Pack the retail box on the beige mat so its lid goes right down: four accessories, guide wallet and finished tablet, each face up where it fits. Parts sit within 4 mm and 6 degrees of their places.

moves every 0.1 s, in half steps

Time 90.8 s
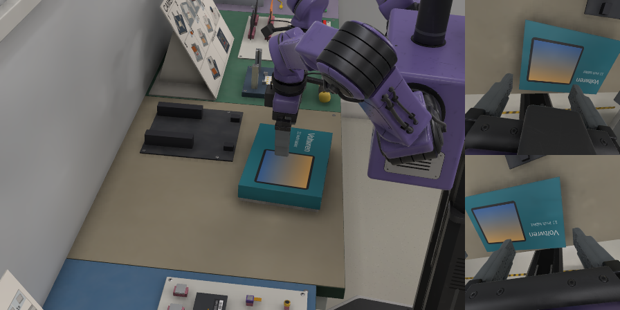C533 R546689605496599485521516597094e588620686 L535689556503599516521484597094e548602472

hold
hold
hold
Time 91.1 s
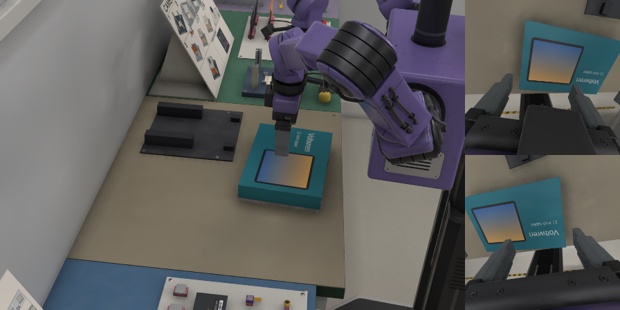C533 R546689605496599485521516597094e588620686 L535689556503599516521484597094e548602472

done
